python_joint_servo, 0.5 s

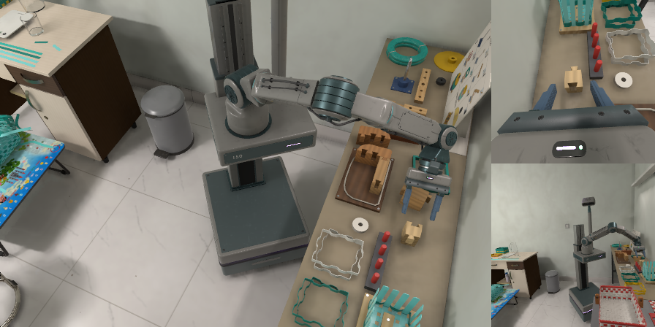R joints -25 60 46 85 92 -83 132, 549 387 95, 59 -37 -71, -54 -84 -1, 66. Torso joints 486. Base. Camera 1016 -167 1104, -61 9 -79, 22 97 -6
arm.servo_j([-0.432, 1.044, 0.811, 1.479, 1.611, -1.443, 2.303])
arm.gripper.move(0.066)
torso.move(0.486)
base.move(0.000, 0.000, 0.000)

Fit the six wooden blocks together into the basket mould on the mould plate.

arm.servo_j([-0.412, 1.113, 0.760, 1.458, 1.552, -1.375, 2.310])
